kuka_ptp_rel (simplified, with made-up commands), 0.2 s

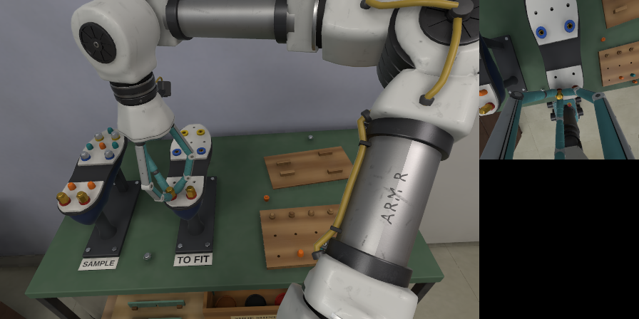R joints 153 30 -106 106 -52 88 22, 463 -24 181, 0 0 -100, -67 -74 0, 10, tips 0 -10 199, 10 6 199, -9 8 199. Torso joints 127. Base. Camera 87 -177 590, 74 3 -67, -2 -100 -6

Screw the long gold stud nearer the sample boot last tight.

PTP_REL {A1 0.42, A2 -0.06, A3 -0.12, A4 0.00, A5 0.34, A6 0.06, A7 16.07}
GRIP(20.0)
